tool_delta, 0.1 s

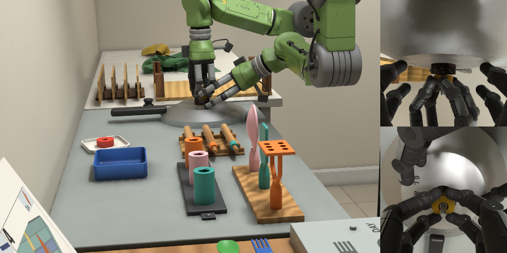R 20 363 1725, 0 100 0, 24 0 -97, 4, tips 19 -10 145, 18 10 145, -18 10 144, -18 -10 145. L 47 369 1716, -81 51 29, -34 1 -94, 98, tips 18 57 147, 18 -57 147, -18 -57 147, -18 57 147. Base. Camera 1236, -1 26 97, 100 4 0

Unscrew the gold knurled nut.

R499499500500500443496t500504498i500491496m500492496r500511495 L514505506499503500501t504501500i500501500m500500500r500500500 B500500500
